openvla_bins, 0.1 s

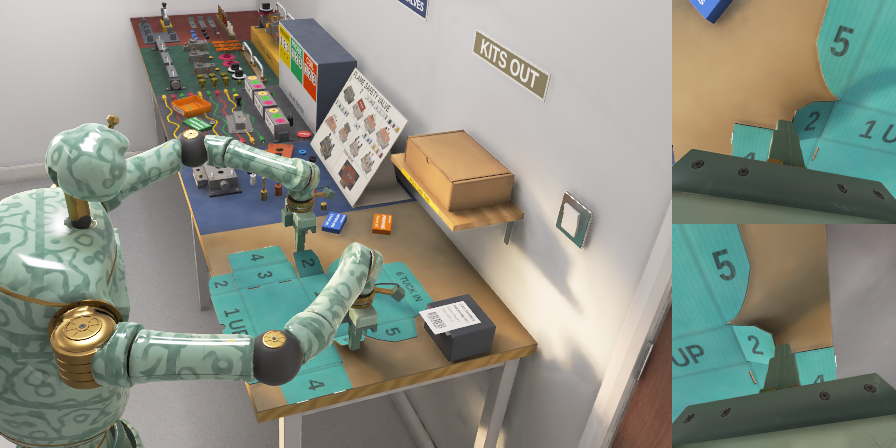R 39 256 1433, -5 84 55, 35 53 -78, 0. L -93 56 1719, -4 83 56, 35 54 -76, 0. Base. Camera 1907, 4 -83 -56

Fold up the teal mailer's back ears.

130 133 127 128 128 128 0 126 129 133 128 128 128 0 128 128 128
